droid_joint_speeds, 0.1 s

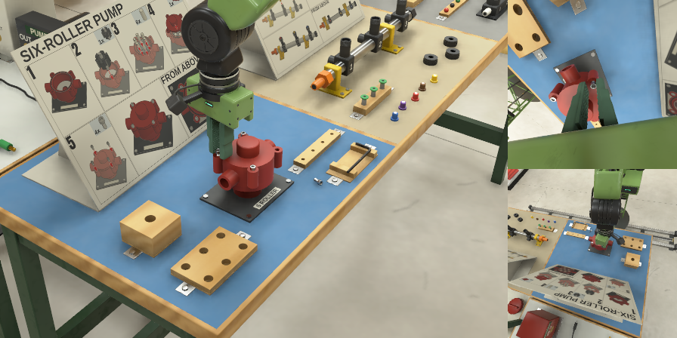R joints -8 34 107 0 38 106, 803 101 85, 0 0 -100, 99 -14 0, 15. Torso joints 586. Camera 179 902 795, 46 -66 -59, -82 -58 1

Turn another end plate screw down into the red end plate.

[0.00, 0.04, -0.09, 0.00, 0.04, 0.00, 0.86, 0.000]
